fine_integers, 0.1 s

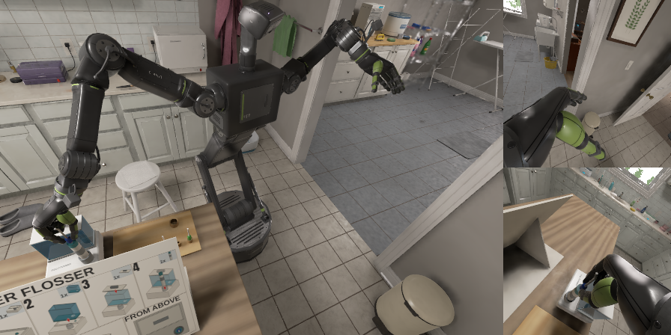R 227 -733 181, 17 0 -99, -13 -99 -2, 2, tips 15 35 125, 16 60 126, 6 44 75, -10 40 66, -22 39 59. L 441 297 477, 73 -28 -62, -33 -94 3, 96, tips 15 12 123, 21 -106 124, 4 -106 125, -13 -107 122, -28 -104 102. Base. Camera 753 -555 781, -55 48 -69, 59 80 8
22702,-73340,18107,-31125,2026,-2620,243,1532,3471,12482,1607,6044,12561,581,4385,7461,-997,4016,6603,-2156,3946,5934,44108,29690,47748,26433,-4314,12701,9600,1501,1196,12309,2111,-10564,12424,398,-10617,12530,-1256,-10692,12153,-2815,-10436,10223,0,0,0

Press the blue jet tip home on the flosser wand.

22693,-73224,17978,-31278,2006,-2699,0,1527,3866,12382,1605,5559,12459,572,4397,7465,-1004,4036,6563,-2092,3957,5878,44101,29660,47753,26425,-4309,12703,9600,1499,1195,12310,2111,-10563,12425,398,-10616,12531,-1257,-10692,12153,-2816,-10435,10223,-1,-10,1
